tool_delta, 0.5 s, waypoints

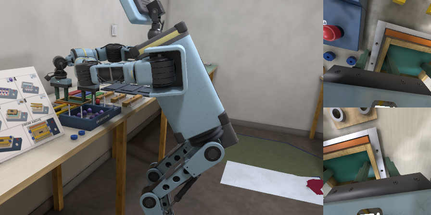R -546 431 1457, 0 100 0, -95 0 31, 46. L -379 431 1402, 0 100 0, -95 0 30, 47. Base. Camera 1250, 2 29 96, 100 -6 0

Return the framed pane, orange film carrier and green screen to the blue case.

R500500502500500500482 L500500502500500500481 B500500500
